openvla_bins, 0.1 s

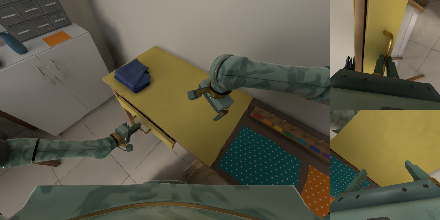R 172 -15 496, 7 38 92, -45 -81 37, 108. L -144 88 671, 58 -35 73, -29 75 59, 11. Base. Head 0 58. Camera 1306, 0 -53 -85

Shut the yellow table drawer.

128 128 128 128 128 128 249 130 126 130 128 128 128 0 128 128 128 128 128
